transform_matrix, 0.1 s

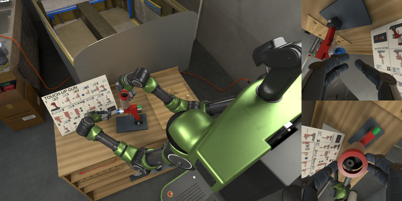R 598 223 1219, 22 11 -97, -87 -43 -25, 52, tips 0 -34 145, 12 34 146, -12 35 147. L 633 345 1075, 27 -80 -54, 86 45 -25, 11, tips 0 15 146, 12 -13 146, -12 -13 147. Base. Camera -84 457 2066, 52 -32 -79, -53 -85 -1
right matrix: 0.441 -0.870 0.221 0.598 -0.897 -0.427 0.112 0.223 -0.003 -0.248 -0.969 1.219; gripper: 0.052; thumb: 0.000 -0.034 0.145; index: 0.012 0.034 0.146; middle: -0.012 0.035 0.147
left matrix: -0.444 0.855 0.267 0.633 0.397 0.455 -0.797 0.345 -0.803 -0.248 -0.541 1.075; gripper: 0.011; thumb: 0.000 0.015 0.146; index: 0.012 -0.013 0.146; middle: -0.012 -0.013 0.147
base: 0.000 0.000 0.000

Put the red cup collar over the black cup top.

right matrix: 0.441 -0.870 0.220 0.600 -0.897 -0.427 0.112 0.224 -0.003 -0.247 -0.969 1.217; gripper: 0.037; thumb: 0.000 -0.019 0.142; index: 0.012 0.022 0.144; middle: -0.012 0.021 0.145
left index: 0.012 -0.014 0.146
